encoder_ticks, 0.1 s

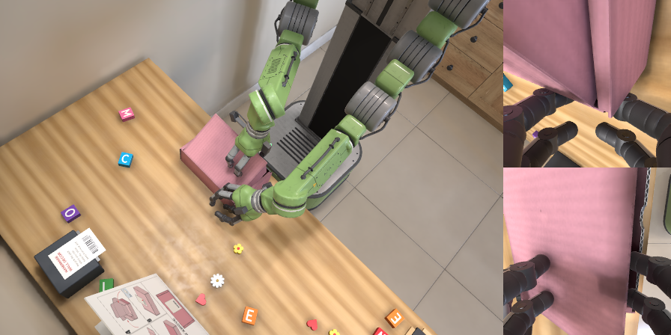R joints -27 26 43 33 36 -118 -114, 601 56 114, 12 0 -99, -99 0 -12, 64, tips 18 -39 146, 18 41 146, -18 41 146, -18 -39 146. L joints 4 41 18 22 62 -81 -84, 725 93 59, 29 -57 -77, 13 82 -56, 17, tips 18 16 147, 18 -16 147, -18 -16 147, -18 16 146. Torso joints 752. Base. Camera 1057 356 1140, -39 -24 -89, -70 70 13
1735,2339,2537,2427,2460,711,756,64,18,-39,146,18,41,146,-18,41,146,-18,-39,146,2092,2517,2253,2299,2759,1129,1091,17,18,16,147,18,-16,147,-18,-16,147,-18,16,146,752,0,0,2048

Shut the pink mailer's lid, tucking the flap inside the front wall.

1736,2341,2535,2423,2462,709,757,61,18,-37,146,18,40,147,-18,40,146,-18,-36,146,2092,2515,2253,2300,2758,1129,1090,17,19,16,147,18,-16,146,-18,-16,146,-18,16,146,752,0,0,2048
